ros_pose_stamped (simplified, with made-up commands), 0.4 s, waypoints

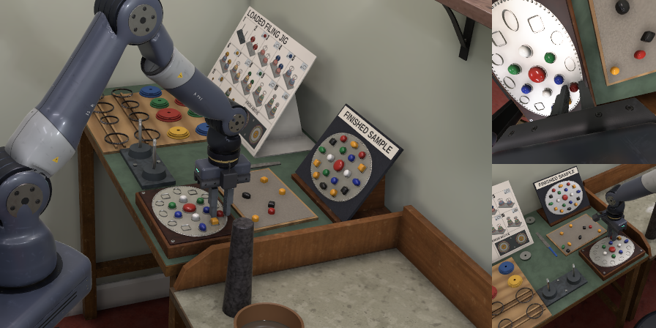R 460 -230 51, 0 0 -100, 72 -69 0, 21. Camera -942 -818 972, 83 32 -47, 39 -92 7
pose: {position: {x: 0.4596, y: -0.2298, z: 0.0511}, orientation: {x: -0.920, y: -0.392, z: 0.001, w: 0.001}}
gripper: {position: 0.0207}

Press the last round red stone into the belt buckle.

pose: {position: {x: 0.4885, y: -0.2507, z: 0.0700}, orientation: {x: -0.947, y: -0.322, z: 0.001, w: 0.001}}
gripper: {position: 0.0201}
